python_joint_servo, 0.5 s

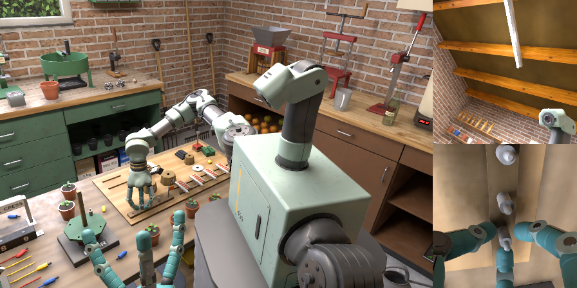R joints 74 90 -100 109 -109 73 91, 318 -477 40, 1 18 -98, 7 98 18, 21, tips 0 -18 147, 16 10 147, -16 9 147. L joints 15 22 -10 135 -30 35 -89, 340 115 475, 5 -56 82, -6 82 57, 142, tips 0 82 147, 71 -41 147, -71 -41 147. Torso joints 401. Base. Camera 340 469 813, -27 -84 -48, -96 28 5
right.servo_j([1.288, 1.570, -1.737, 1.909, -1.898, 1.267, 1.586])
right.gripper.move(0.021)
right.move_thumb(0.000, -0.018, 0.147)
right.move_index(0.016, 0.010, 0.147)
right.move_middle(-0.016, 0.009, 0.147)
left.servo_j([0.256, 0.388, -0.170, 2.353, -0.518, 0.605, -1.549])
left.gripper.move(0.142)
left.move_thumb(0.000, 0.082, 0.147)
left.move_index(0.071, -0.041, 0.147)
left.move_middle(-0.071, -0.041, 0.147)
torso.move(0.401)
base.move(0.000, 0.000, 0.000)

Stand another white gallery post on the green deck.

right.servo_j([1.288, 1.570, -1.738, 1.910, -1.899, 1.266, 1.588])
right.gripper.move(0.010)
right.move_thumb(0.000, -0.014, 0.146)
right.move_index(0.011, 0.007, 0.147)
right.move_middle(-0.011, 0.006, 0.147)
left.servo_j([0.256, 0.388, -0.169, 2.353, -0.518, 0.606, -1.550])
